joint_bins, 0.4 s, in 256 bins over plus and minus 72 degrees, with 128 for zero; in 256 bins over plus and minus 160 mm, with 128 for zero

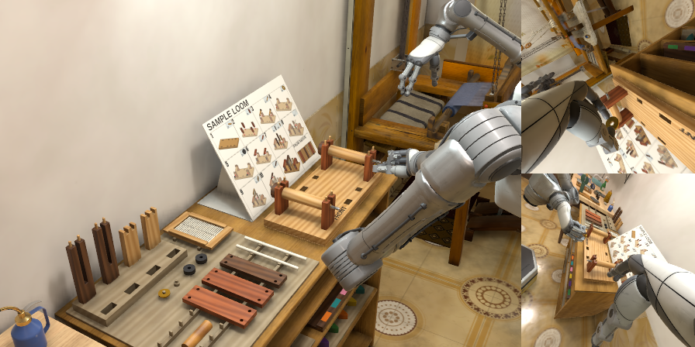R joints 48 51 -19 96 94 -93 -39, 648 -270 1003, 0 0 -100, 13 99 0, 104, tips 9 -10 133, 26 112 135, 6 113 135, -10 43 72. L joints 28 25 -75 124 -33 -83 -19, 519 34 889, 87 42 -26, -35 90 27, 8, tips 17 -34 122, 18 -68 124, 7 -48 71, -11 -46 63. Torso joints 708. Base. Camera -424 1069 1678, 71 -49 -51, -58 -82 -2

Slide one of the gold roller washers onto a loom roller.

128 128 128 128 128 128 128 255 128 128 128 128 128 128 128 128 128 128 128 128 136 112 118 89 107 141 141 0 128 127 128 128 128 128 128 128 129 128 128 128 128 128 128 128
